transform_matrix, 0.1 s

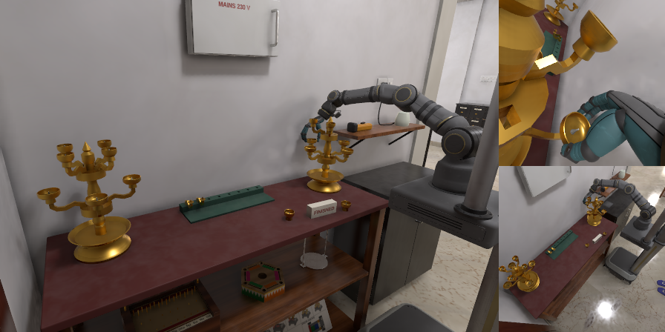R 637 121 206, -3 0 -100, 51 86 -2, 44, tips 12 11 104, 20 68 105, 5 68 105. Base. Camera -348 1089 523, 80 -50 -32, -53 -85 1
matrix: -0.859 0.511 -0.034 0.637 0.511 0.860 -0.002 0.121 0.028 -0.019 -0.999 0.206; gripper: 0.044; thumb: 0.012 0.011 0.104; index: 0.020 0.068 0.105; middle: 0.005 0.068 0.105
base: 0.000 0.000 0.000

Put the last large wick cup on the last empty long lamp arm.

matrix: -0.859 0.510 -0.035 0.637 0.511 0.860 -0.002 0.121 0.029 -0.020 -0.999 0.206; gripper: 0.030; thumb: 0.012 0.015 0.104; index: 0.020 0.066 0.105; middle: 0.005 0.066 0.105
